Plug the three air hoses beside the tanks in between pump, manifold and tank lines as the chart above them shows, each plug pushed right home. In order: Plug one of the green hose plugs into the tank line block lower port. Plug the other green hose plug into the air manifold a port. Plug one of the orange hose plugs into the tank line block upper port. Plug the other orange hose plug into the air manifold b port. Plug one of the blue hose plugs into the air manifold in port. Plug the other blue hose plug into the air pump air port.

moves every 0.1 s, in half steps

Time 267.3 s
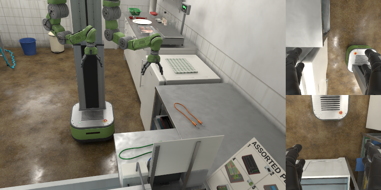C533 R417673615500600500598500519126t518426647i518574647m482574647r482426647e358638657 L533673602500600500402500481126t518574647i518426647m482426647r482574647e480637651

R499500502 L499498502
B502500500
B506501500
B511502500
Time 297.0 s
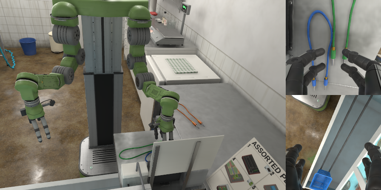C533 R391673435500600501561500421126t518426647i518574647m482574647r482426647e401638506 L541689443499600500461500592033t518524646i518476647m482476647r482524646e515643513

L559514536499502498500t500496500i500505500m500505500r500495500
L566516539499502498500t500496500i500505500m500504500
L566522539t500499500i500501500m500501500r500499500
L554532532t500492498i500513496m500513496r500487496
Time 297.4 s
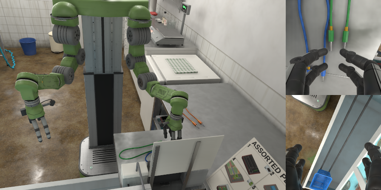C533 R391673435500600501561500421126t518426647i518574647m482574647r482426647e401638506 L553692449500600500462500593024t518520646i518480647m482480647r482520646e519645517

L534540520499502498500t500499500i500501500m500501500r500499500
L517538510t500494498i500510497m500510497r500491497
L505530505t500502502i500495502m500495502r500505502
L499516504t500502501
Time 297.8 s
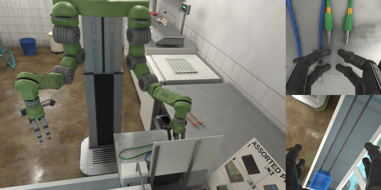C533 R391673435500600501561500421126t518426647i518574647m482574647r482426647e401638506 L560701453500600500463500593012t518516645i518487645m482487645r482513645e520648519

L499504502500500500500
hold
Li500499500m500499500
hold
L499500502
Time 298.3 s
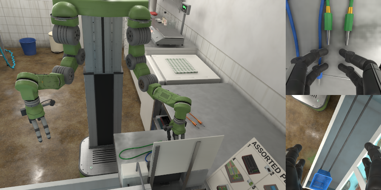C533 R391673435500600501561500421126t518426647i518574647m482574647r482426647e401638506 L560702453500600500463500593021t518518646i518482647m482482647r482518647e520649519

L497504503
L497506503
L499506502
L499510502
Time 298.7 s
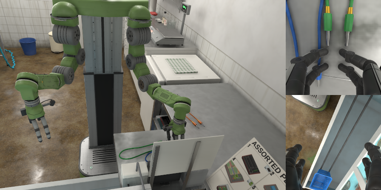C533 R391673435500600501561500421126t518426647i518574647m482574647r482426647e401638506 L560702453500600500463500593021t518518646i518482647m482482647r482519646e520649519

L501498502
hold
hold
hold
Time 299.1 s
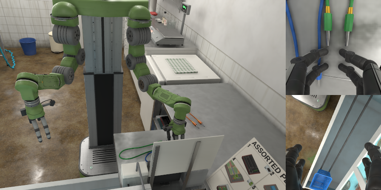C533 R391673435500600501561500421126t518426647i518574647m482574647r482426647e401638506 L560702453500600500463500593021t518518646i518482647m482482647r482519647e520649519

hold
hold
L499500502
hold
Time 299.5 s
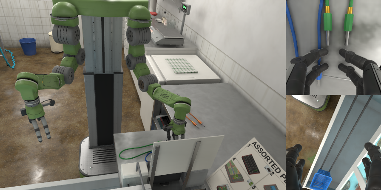C533 R391673435500600501561500421126t518426647i518574647m482574647r482426647e401638506 L560702453500600500463500593021t518519646i518482647m482482647r482519647e520649519

hold
L497498497
L494498491
L488498487
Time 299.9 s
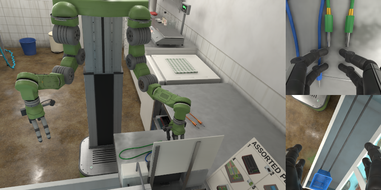C533 R391673435500600501561500421126t518426647i518574647m482574647r482426647e401638506 L559702452500600500463500593021t518519646i518482647m482482647r482519647e520649518

L485498483
L479498485
L472498487
L464498487
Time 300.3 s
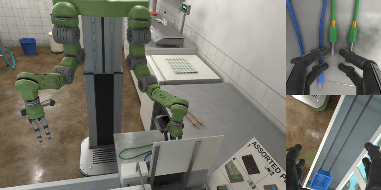C533 R391673435500600501561500421126t518426647i518574647m482574647r482426647e401638506 L555702448500600500463500593021t518518646i518482647m482482647r482519647e519649516

L457498486
L457498484
L457498484
L459498486
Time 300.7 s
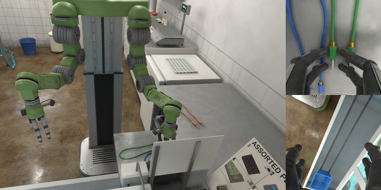C533 R391673435500600501561500421126t518426647i518574647m482574647r482426647e401638506 L546702445500600500463500593021t518518646i518482647m482482647r482519647e516649516

L462500487
L468500490
L475502492
L484502496
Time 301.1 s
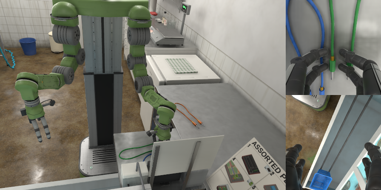C533 R391673435500600501561500421126t518426647i518574647m482574647r482426647e401638506 L539702442500600500463500593021t518518646i518482647m482482647r482519647e514650515

hold
hold
hold
hold
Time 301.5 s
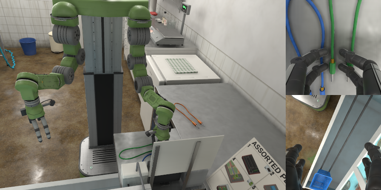C533 R391673435500600501561500421126t518426647i518574647m482574647r482426647e401638506 L538702442500600500463500593021t518518646i518482646m482482647r482519647e514650515

hold
L500502500t500496500i500504500m500504500r500496500
L502504499m500505500r500495500
L502504499t500496500i500504500m500505500r500495500
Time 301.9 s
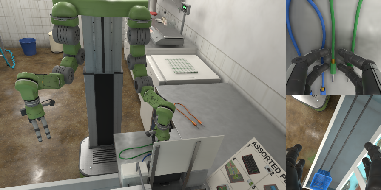C533 R391673435500600501561500421126t518426647i518574647m482574647r482426647e401638506 L538702441500600499463501593015t518516646i518484646m482484647r482516647e514650514

Lt500496500i500504500m500505500r500495500
Lt500496500i500504500m500505500r500499500
Lt500496500i500504500m500500499
Lt500493497i500511495m500514494r500486494
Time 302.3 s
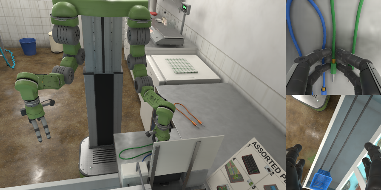C533 R391673435500600501561500421126t518426647i518574647m482574647r482426647e401638506 L538702441500600500463501593006t518511646i518488646m482487647r482515647e514650514

Lt500484491i500525486m500528485r500471485
Lt500478487i500532480m500537478r500463478
L501500504t500476486i500534477m500539475r500461475
L501492504t500475485i500536475m500541473r500459473
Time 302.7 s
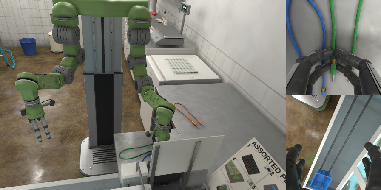C533 R391673435500600501561500421126t518426647i518574647m482574647r482426647e401638506 L538702441500600500463500593000t518508645i518492645m482489646r482513646e514650514

L501480502m500540473
L501462502i500535476r500460474
L499452502t500476486i500534477m500539475r500460475
L499454502t500477486m500538475r500461475
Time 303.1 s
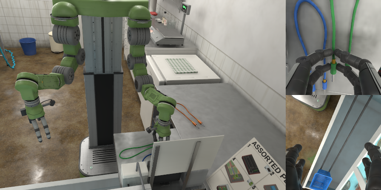C533 R391673435500600501561500421126t518426647i518574647m482574647r482426647e401638506 L538694441500600500463500593000t518508645i518492645m482489646r482513646e514647514

L501462502i500533478r500461476
L501478502m500538476r500462476
Lm500537476
Lt500478487i500532479r500462477
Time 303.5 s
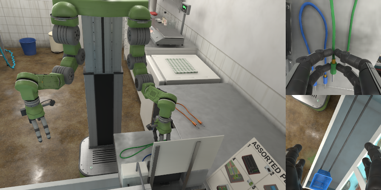C533 R391673435500600501561500421126t518426647i518574647m482574647r482426647e401638506 L538691441500600500463500593000t518508645i518492645m482489646r482513646e514645513

hold
L498498501500502500500t500474484i500537474m500542471r500458471
L489498497500512500500t500470479i500542466m500547463r500453463
L475498492502524499500t500469478i500543465m500547462r500452462
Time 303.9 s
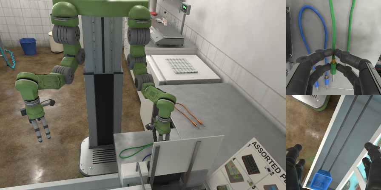C533 R391673435500600501561500421126t518426647i518574647m482574647r482426647e401638506 L537691441500600500469500595000t518508645i518493645m482489646r482512646e514645513

L466500488502538499500
L459500484500548500500
L457498484498554501500e484490494
L457498484498556499500
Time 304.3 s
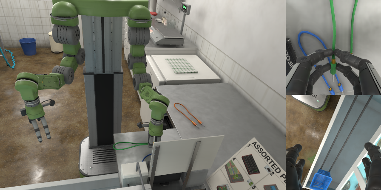C533 R391673435500600501561500421126t518426647i518574647m482574647r482426647e401638506 L528691437501600500505500600000t518508645i518493644m482489646r482512646e511643511

L457498486499556498500
L459498486500556500500
L461498485500558500500
L462500487500558500500
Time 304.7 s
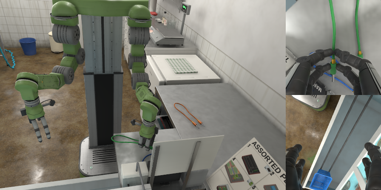C533 R391673435500600501561500421126t518426647i518574647m482574647r482426647e401638506 L519691433502600500546499589000t518508645i518493644m482489646r482512646e508641509

L462498487498556501500
L462498487498556501500
L461498485498558499500
L459498484498558499500
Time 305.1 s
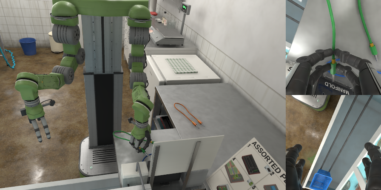C533 R391673435500600501561500421126t518426647i518574647m482574647r482426647e401638506 L512691430502600499576499565000t519508645i518493644m482489646r482512646e505640507

L457498484498558501500
L455498485498556501500
L450498482498548501500
L447498481500540500500
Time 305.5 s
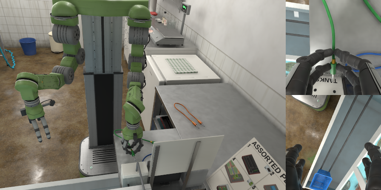C533 R391673435500600501561500421126t518426647i518574647m482574647r482426647e401638506 L500691425501600497596499527000t519508645i518493644m482489646r482512646e501638505

L449498480500524500500
L456498482
L473500492
hold
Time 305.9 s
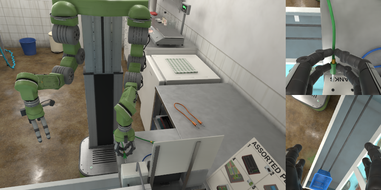C533 R390673435500600501561500421126t518426647i518574647m482574647r482426647e401638506 L492691422501600497598499520000t519508645i518493644m482489646r482512646e498637501

hold
L502496501
hold
hold
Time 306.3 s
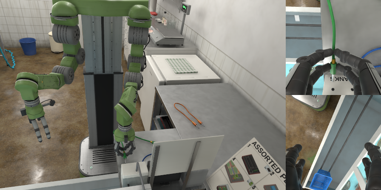C533 R391673435500600501561500421126t518426647i518574647m482574647r482426647e401638506 L493691422501600497598500520000t519508645i518493644m482489646r482512646e498637501

L504500491
L507498480502500501500
L507496480
L506496484
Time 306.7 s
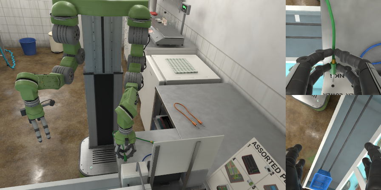C533 R391673435500600501561500421126t518426647i518574647m482574647r482426647e401638506 L494691418501600498598500520000t519508645i518493644m482489646r482512646e498635497

L505498486
L504498484
L506498484
L506498484
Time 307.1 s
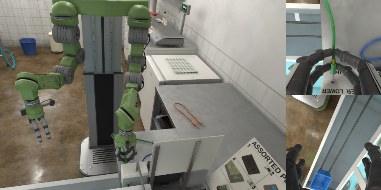C533 R391673435500600501561500421126t518426647i518574647m482574647r482426647e401638506 L495691414501600498598500520000t519508645i518493644m482489646r482512646e498633493

L505498480
L505498478
L507498478
L508496473
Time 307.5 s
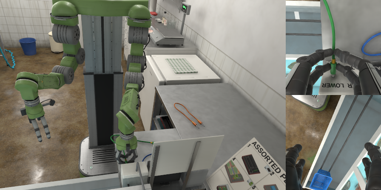C533 R390673435500600500561500421126t518426647i518574647m482574647r482426647e401638506 L495691410500600499598500520000t519508645i518493644m482489646r482512646e499630488

L508498473
L509496471
L508498469
L507500478
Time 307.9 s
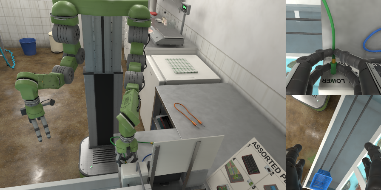C533 R391673435500600500561500421126t518426647i518574647m482574647r482426647e401638506 L496691407500600499598500520000t519508645i518493644m482489646r482512646e499628484

L506498484m500547462
hold
L504498491
L504498499
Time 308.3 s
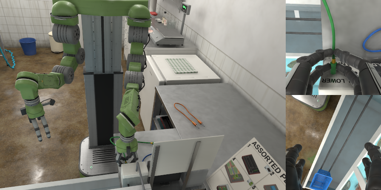C533 R390673436500600500561500421126t518426647i518574647m482574647r482426647e401638506 L496691407500600499598500520000t519508645i518493644m482489646r482512646e499628484

L501498504
L500498508
L500498508
hold
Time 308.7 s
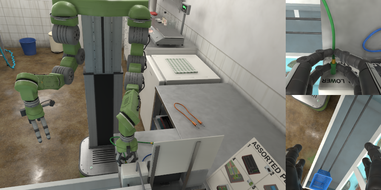C533 R391673435500600501561500421126t518426647i518574647m482574647r482426647e401638506 L496691407501600498598500520000t519508645i518493644m482489646r482512646e499629486

hold
L501498504t500473481i500538470m500544467r500456467
Lt500490493i500518488m500523486r500476486
L501498502t500512501i500491500m500495499r500504499
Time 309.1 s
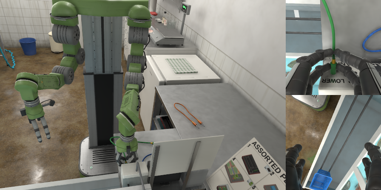C533 R390673435500600501561500421126t518426647i518574647m482574647r482426647e401638506 L496691407501600498598500520000t519508644i518493644m482489646r482512646e499629486

L502494501t500519502i500480502m500484501r500515501
L503474512t500521503i500477503m500482501r500517501
L507454525500498500500t500511501i500484502r500513501
L523450548500478500500t500503500i500495500m500495500r500505500
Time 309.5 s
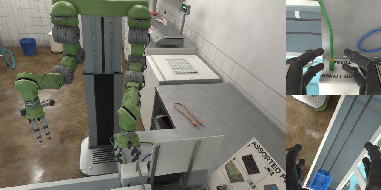C533 R391673435500600501561500421126t518426647i518574647m482574647r482426647e401638506 L497684411501600498597500522041t519529646i518471646m482472646r482529647e499629488

L540458568502456499500t500499500r500499500
L553476575502442501500i500501500m500501500r500499500
L558494574502434501500
L560506571504432501500
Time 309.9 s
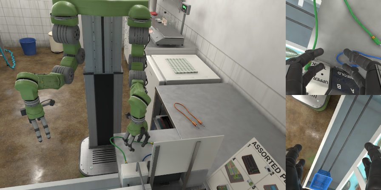C533 R391673435500600501561500421126t518426647i518574647m482574647r482426647e401638506 L508680426501600498579501561039t519528646i518472646m482472646r482528647e503634501

L558512565504432501500
L556516564502432499500
L554520566502432499500
L554522566502434501500
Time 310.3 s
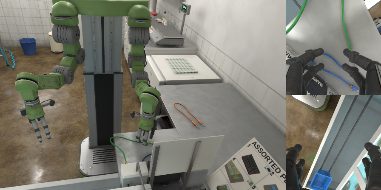C533 R391673435500600501561500421126t518426647i518574647m482574647r482426647e401638506 L518683438501600499546501589039t519528646i518472646m482472646r482528647e507641512

L553524563502440501500
L545522554502452499500
L534520543502466499500e506512530
L519512524502482499500e504504515
